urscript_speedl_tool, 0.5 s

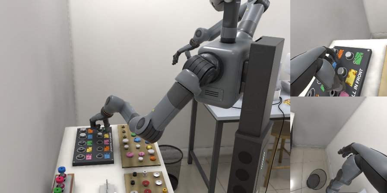R 242 511 1815, 0 100 0, -84 0 54, 96, tips 17 -13 122, 29 106 123, 6 107 125, -18 107 121. L -225 778 1416, 0 100 0, 88 0 -48, 21, tips 17 -21 108, 26 -72 109, 6 -44 74, -13 -40 66. Base. Camera 818, 1 37 93, 100 -2 0

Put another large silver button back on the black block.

speedl(in_tool([0.000, 0.000, 0.000, 0.00, 0.00, 0.00]), a=5) # right
rq_move(0) # right
set_thumb([0.000, 0.000, 0.000]) # right
set_index([0.000, 0.000, 0.000]) # right
set_middle([0.000, 0.000, 0.000]) # right
set_ring([0.000, 0.000, 0.000]) # right
speedl(in_tool([0.140, 0.127, -0.034, 0.00, 0.00, 0.00]), a=5) # left
rq_move(198) # left
set_thumb([0.000, 0.000, 0.000]) # left
set_index([0.000, 0.000, 0.000]) # left
set_middle([0.000, 0.000, 0.000]) # left
set_ring([0.000, 0.000, 0.000]) # left
set_base([0.000, 0.000, 0.000])
